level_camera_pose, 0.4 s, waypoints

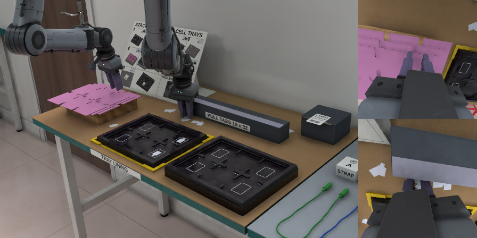R -18 718 1572, 6 99 13, 90 0 -43, 19. L -284 631 1682, 14 98 15, 71 0 -70, 24. Base. Camera 732, -3 42 90, 100 7 0
R496679643506599513590500457019 L429658671514598515571500430024 B500500500

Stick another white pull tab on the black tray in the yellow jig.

R494680643506599512591500458017
